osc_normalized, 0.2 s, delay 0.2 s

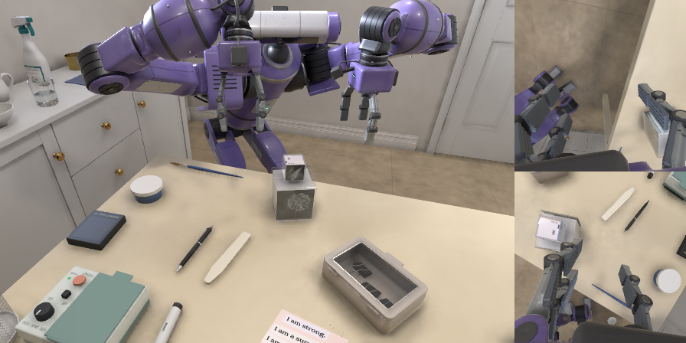R 498 -273 961, 38 -17 -91, -41 -91 -1, 66. L 536 50 894, 0 0 -100, 92 -39 0, 112. Camera 1108 -546 1274, -74 38 -55, 46 89 0

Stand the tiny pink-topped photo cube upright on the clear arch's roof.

[0.000, 0.000, 0.000, 0.000, 0.000, 0.000, -0.02, -0.001, -0.003, 0.000, 0.000, 0.000, 0.000, -0.75]
